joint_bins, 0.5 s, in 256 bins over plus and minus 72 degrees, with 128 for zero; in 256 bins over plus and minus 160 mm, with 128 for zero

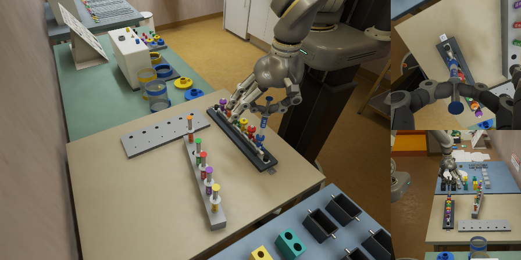R joints -56 17 -20 127 -6 43 42, 394 247 191, 3 -3 -100, 94 -35 4, 4, tips 0 -16 156, 30 99 175, 0 11 159, -30 94 177. Torso joints 872. Base. Camera 727 634 599, -22 -68 -70, -94 34 -4

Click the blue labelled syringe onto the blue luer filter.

126 131 125 128 132 125 126 0 128 127 128 128 126 129 128 128 128 128 128 128 128 128 128 128
